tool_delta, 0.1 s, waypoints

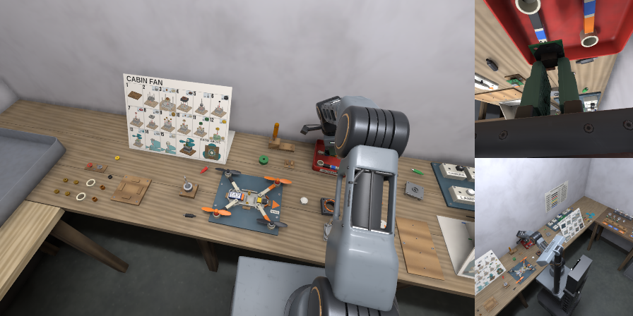R 365 654 549, 37 92 -12, 29 0 96, 13. Base. Head 8 52. Camera 748, 0 79 62, 100 0 0

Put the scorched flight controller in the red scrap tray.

R491518519500500500487 B500500500 E498500
